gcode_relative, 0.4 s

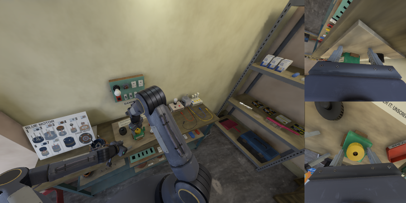R 505 -98 786, 0 0 -100, 54 -84 0, 68. L 451 13 737, 42 -53 -73, 78 62 0, 76. Base. Camera 49 -31 1497, 68 -29 -67, -39 -92 0

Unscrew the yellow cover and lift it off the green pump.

T1 G91 G1 X0.6 Y0.1 Z-0.4 A-0.1 B0.1 C0.0 S28.5
